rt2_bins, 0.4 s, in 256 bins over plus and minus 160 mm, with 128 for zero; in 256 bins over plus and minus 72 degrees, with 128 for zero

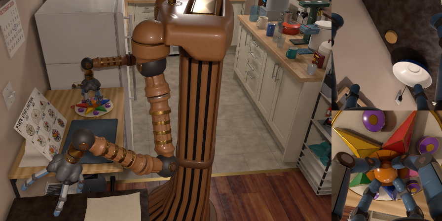R 628 -338 50, 0 0 -100, -19 -98 0, 42, tips 0 -31 177, 29 -3 177, 1 30 178, -32 3 178. L 414 626 246, 52 12 -85, -69 -53 -50, 195, tips 0 110 179, 110 0 179, 0 -110 179, -110 0 179. Base. Camera -168 1426 1192, 13 -83 -55, -99 -16 0

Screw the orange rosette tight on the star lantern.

0 128 128 129 128 128 128 199 128 118 133 143 122 135 132 144 135 111 134 136 128 128 128 128 128 128 0 128 128 128 128 128 128 128 128 128 128 128 128 128 128 128
